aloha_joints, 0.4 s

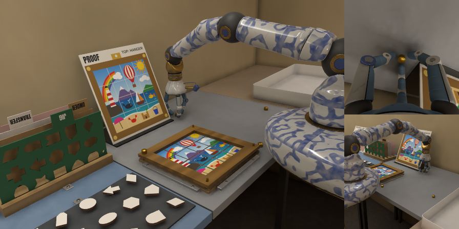R joints -9 72 -15 48 16 62 -93, 690 36 837, 0 0 -100, 0 100 0, 32, tips 0 -24 146, 21 12 147, -21 12 146. Torso joints 577. Base. Camera -232 837 1321, 71 -60 -37, -66 -75 -6
[-0.159, 1.252, -0.257, 0.833, 0.275, 1.083, -1.630, 0.23, 0.000, -0.024, 0.146, 0.021, 0.012, 0.147, -0.021, 0.012, 0.146, 0.577, 0.000, 0.000, 0.000]

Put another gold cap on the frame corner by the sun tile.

[-0.158, 1.258, -0.254, 0.834, 0.275, 1.073, -1.631, 0.22, 0.000, -0.024, 0.146, 0.020, 0.012, 0.146, -0.020, 0.012, 0.146, 0.577, 0.000, 0.000, 0.000]
